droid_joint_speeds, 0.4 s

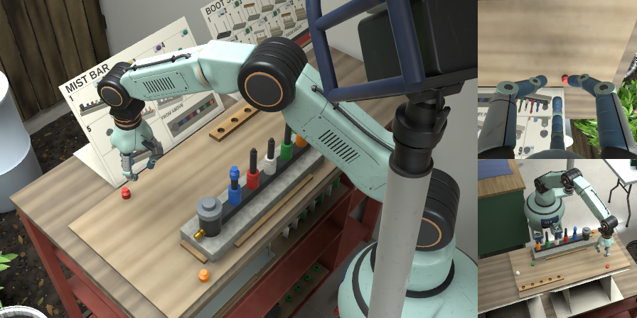R joints -20 43 67 -3 63 -39, 581 205 137, 0 -1 -100, 50 87 -1, 39, tips 0 -27 146, 24 14 146, -24 14 146. Torso joints 291. Base. Camera -176 682 1082, 46 -51 -73, -74 -67 0

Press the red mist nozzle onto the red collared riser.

[-0.01, 0.58, -0.72, 0.01, 0.17, 0.00, 0.73, 0.000, 0.000, 0.000, 0.000, 0.000, 0.000, 0.000, 0.000, 0.000, 0.000, 0.000, 0.000, 0.000]
